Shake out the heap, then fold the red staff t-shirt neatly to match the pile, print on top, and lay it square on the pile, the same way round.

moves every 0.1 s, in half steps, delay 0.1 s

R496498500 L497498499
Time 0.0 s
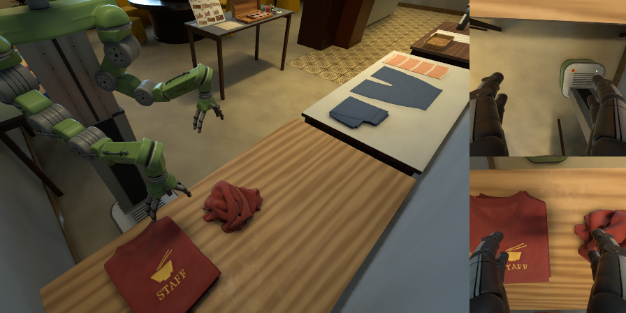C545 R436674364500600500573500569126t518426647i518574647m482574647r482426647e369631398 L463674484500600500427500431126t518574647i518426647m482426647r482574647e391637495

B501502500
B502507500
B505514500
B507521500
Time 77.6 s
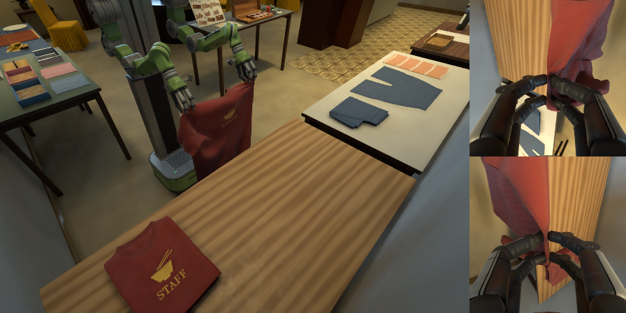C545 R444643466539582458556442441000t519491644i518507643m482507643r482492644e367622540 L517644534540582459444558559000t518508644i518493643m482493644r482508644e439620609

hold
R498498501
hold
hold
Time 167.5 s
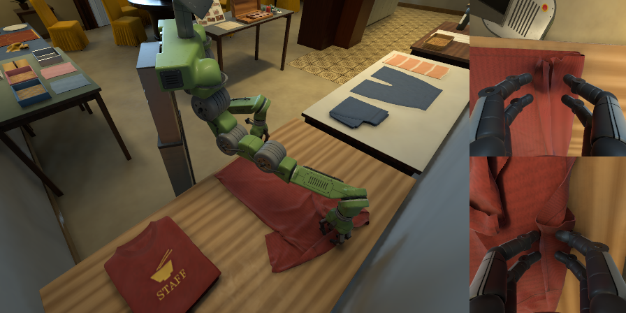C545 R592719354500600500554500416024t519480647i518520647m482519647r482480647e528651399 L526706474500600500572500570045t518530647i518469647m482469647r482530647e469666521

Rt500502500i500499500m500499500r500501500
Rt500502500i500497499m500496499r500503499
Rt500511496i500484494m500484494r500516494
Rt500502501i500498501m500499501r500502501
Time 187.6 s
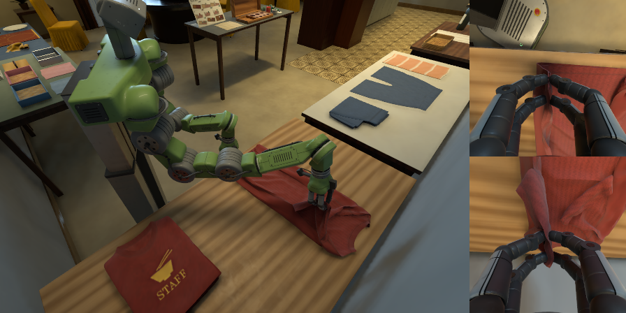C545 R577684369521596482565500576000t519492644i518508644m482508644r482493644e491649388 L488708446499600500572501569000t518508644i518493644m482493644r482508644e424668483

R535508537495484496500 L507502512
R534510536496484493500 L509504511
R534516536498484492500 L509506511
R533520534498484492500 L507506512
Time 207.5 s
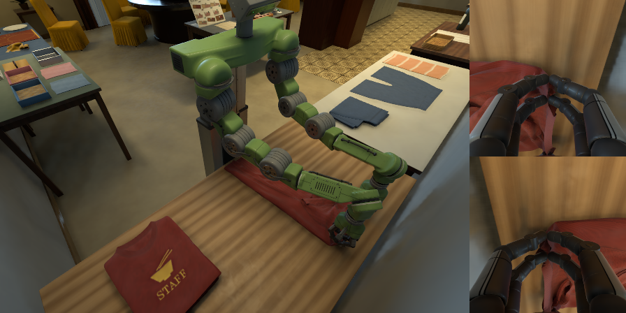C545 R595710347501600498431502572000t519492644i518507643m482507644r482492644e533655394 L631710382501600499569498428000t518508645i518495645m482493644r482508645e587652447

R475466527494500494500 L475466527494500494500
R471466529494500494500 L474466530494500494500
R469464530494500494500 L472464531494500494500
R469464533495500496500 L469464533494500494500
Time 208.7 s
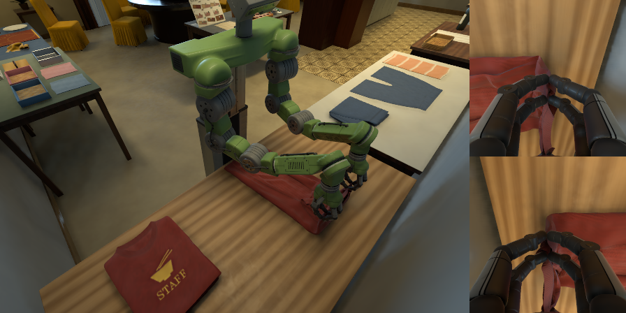C545 R580693361512599488432517571000t519492644i518507643m482507644r482492644e515663409 L617693397512599488568483429000t518508645i518494645m482493644r482508645e573662465

hold
hold
L498498504
L499498503
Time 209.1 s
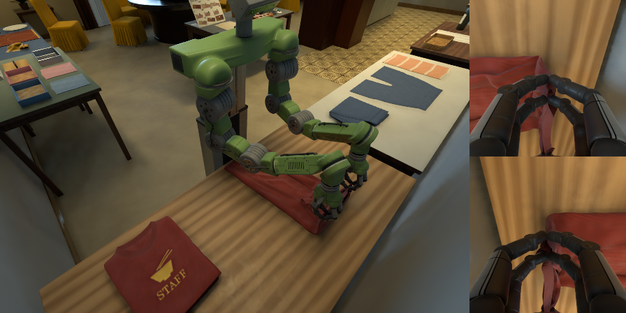C545 R580693362512599488432517571000t519492644i518507643m482507644r482492644e515663409 L617693397512599488568483429000t518508645i518494645m482493644r482508645e573662465

R498500501
hold
hold
R499494503 L499494503
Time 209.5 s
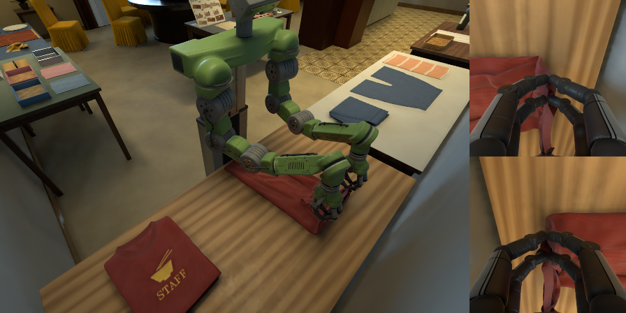C545 R580693362512599488432517571000t519492644i518507643m482507644r482492644e515663409 L617693397511599488568483429000t518508645i518494645m482493644r482508645e573661465

R499482503e502482499 L499484503e500486500
R498468501e502468499 L498468501e500468500
R498454501e500454500 L498454501e500454500
R497446502e502448499 L497446502e500450500
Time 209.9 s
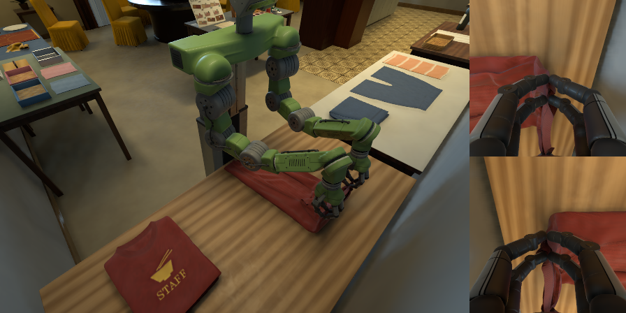C545 R580688362512599488432517571000t519492644i518507643m482507644r482492644e515660409 L617688397512599488568483429000t518508645i518494645m482493644r482508645e573658465

R498440504e503446498 L497438502e501446497
R499446503e503450498 L499446503e502450499
R498452501e503454498 L501454502e502454499
R498458501e502456499 L498458501e502458499
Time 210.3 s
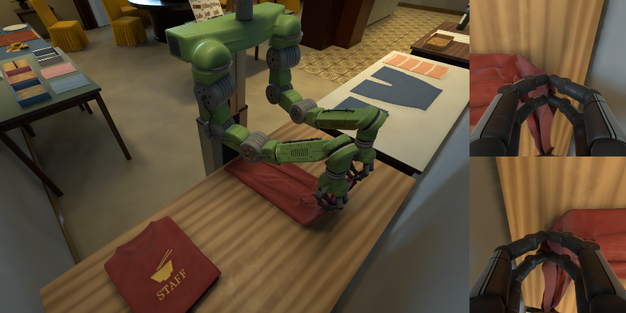C545 R580676362512599488432517571000t519492644i518507643m482507644r482492644e515648409 L617676397512599488568483429000t518508645i518494645m482493644r482508645e573646465

R498458501e502458499 L498458501e500460500
R498464501e502464499 L498464501e500464500
R498478501e500476500 L499478503e500476500
hold
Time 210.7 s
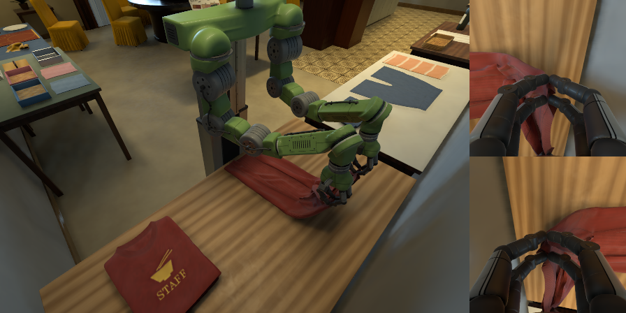C545 R580668362512599488432517571000t519492644i518507643m482507644r482492644e515639409 L617668397512599488568483429000t518508645i518494645m482493644r482508645e573637465

hold
hold
hold
hold
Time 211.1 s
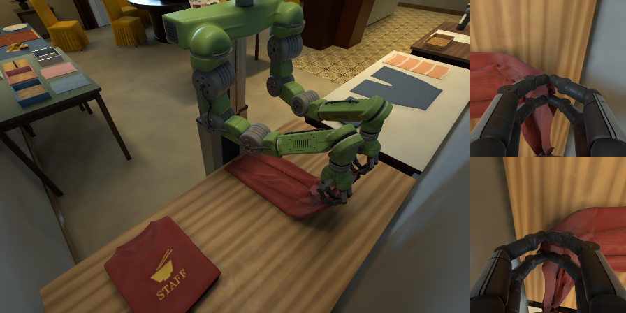C545 R580668362512599488432517571000t519492644i518507643m482507644r482492644e515638409 L617668397512599488568483429000t518508645i518494645m482493644r482508645e573636465

R498498504
B497500500
B489500500
L497498502499500498500 B478499500
L493494507 B468499500
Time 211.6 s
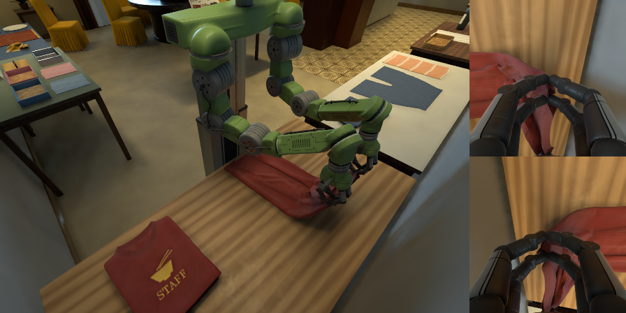C545 R579668362512599488432517571000t519492644i518507643m482507644r482492644e513638411 L616668398511599488568484429000t518508645i518494645m482493644r482508645e571636467

B459499500
B452499500
B445499499
B440499499
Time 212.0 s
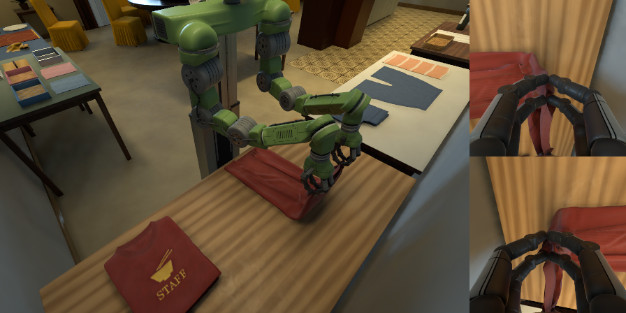C545 R567668375512599488432517571000t519492644i518507643m482507644r482492644e501638423 L603668410512598488568483429000t518508645i518494645m482493644r482508645e558637479

B436498500
B434498500
B433498499
B434498499
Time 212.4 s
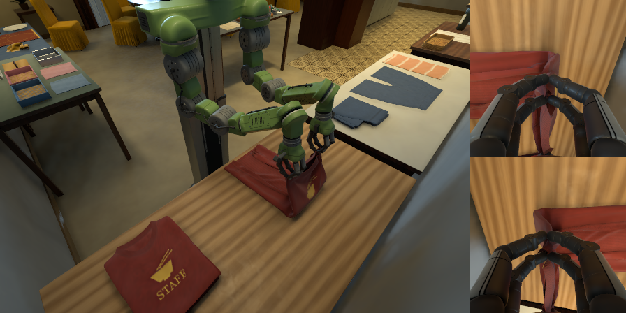C545 R547668394512599488432517571000t519492644i518507643m482507644r482492644e481638442 L583668429512599488568483429000t518508645i518494645m482493644r482508645e539637498

B436498500
B441499500
R502500499 B447499500
B453499500
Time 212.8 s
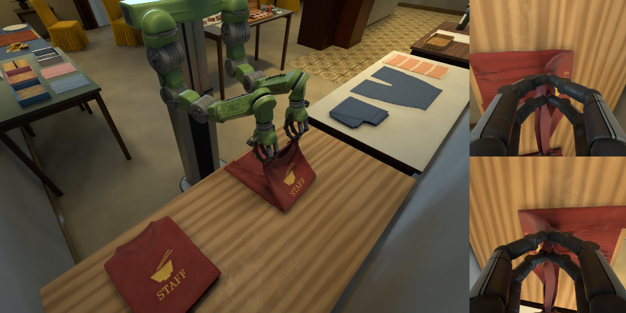C545 R526667414512598488432517571000t519492644i518507643m482507644r482492644e461638462 L562667449512598487568482429000t518508645i518494645m482493644r482508645e519637517

B461499500
B470499499
B480499499
B490500500
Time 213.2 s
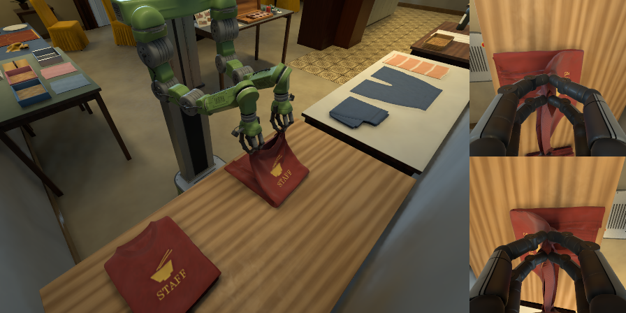C545 R513667427512599488432517571000t519492644i518507643m482507644r482492644e449638474 L550667462512598487568482429000t518508645i518494645m482493644r482508645e506637530

hold
hold
hold
hold
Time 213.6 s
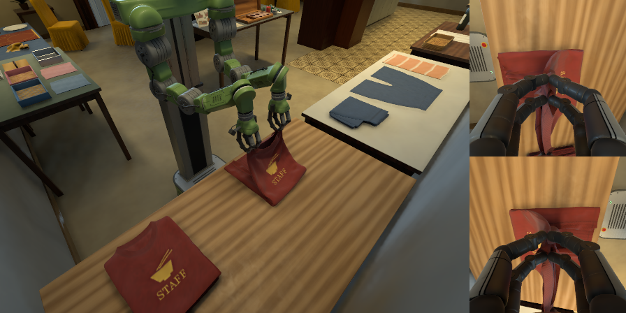C545 R512668428512599488432517571000t519492644i518507643m482507644r482492644e447638476 L549668463512598488568483429000t518508645i518495645m482493644r482508645e505637532

hold
hold
hold
hold
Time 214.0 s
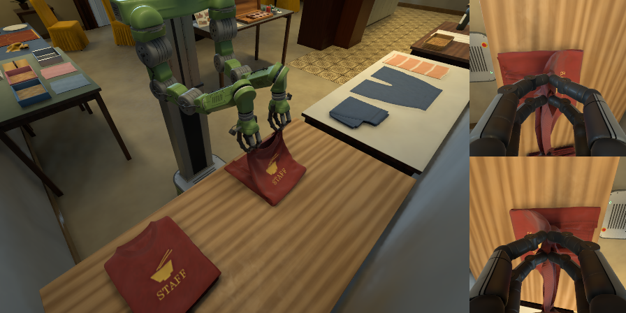C545 R512668428512599488432517571000t519492644i518507643m482507644r482492644e447638476 L548668463512598488568483429000t518508645i518495645m482493644r482508645e504637532

hold
hold
hold
hold
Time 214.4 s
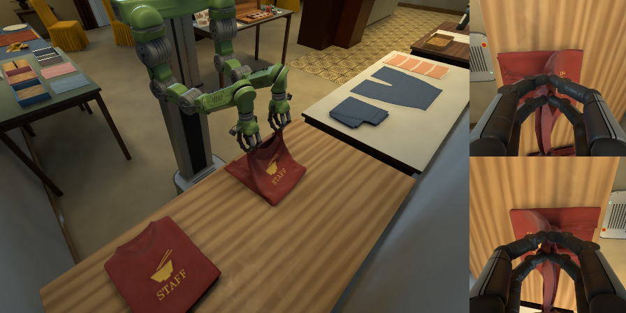C545 R512668428512599488432517571000t519492644i518507643m482507644r482492644e447638476 L549668463512599488568483429000t518508645i518495645m482493644r482508645e505637532

hold
hold
hold
R488522515499500498500 L488522515499500498500
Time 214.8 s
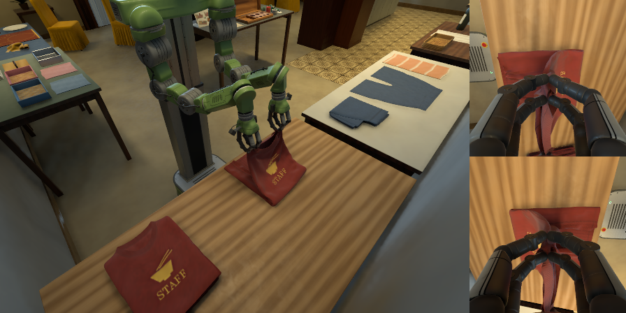C545 R512668428512599488432517571000t519492644i518507643m482507644r482492644e447638476 L548668463512598488568483429000t518508645i518495645m482493644r482508645e504637532

R476544526 L477544528
R470552532496500498500 L472552534496500498500
R472548531496500498500 L470548532496500498500
R473550528 L474550530498500497500
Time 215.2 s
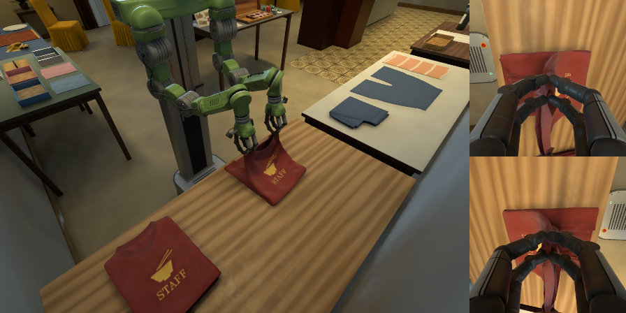C545 R508676432513598486432519571000t519492644i518507643m482507644r482492644e441645481 L545676467513598486568481429000t518508645i518495645m482493644r482508645e500643538

R478550525499500498500 L479548527
R480548524496500498500 L479548527499500498500
R479546523496500498500 L480546524496500498500
R479544523498500497500 L480544524
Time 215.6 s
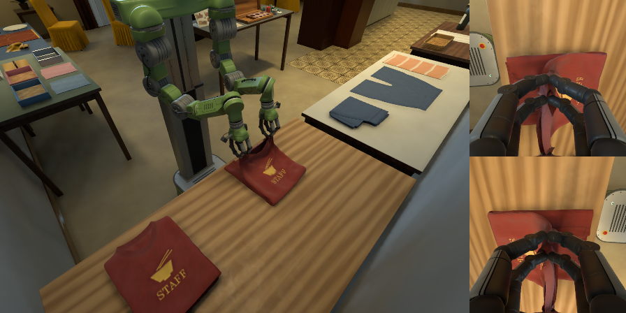C545 R504685437514598485432521571000t519492644i518507643m482507644r482492644e433653487 L540685473515598485567479429000t518508645i518495645m482493644r482508645e495651546

R479542523498498497500 L480542524497500499500
R482540520 L480540521
R483540518 L481542519499498498500
R484540517 L483540518
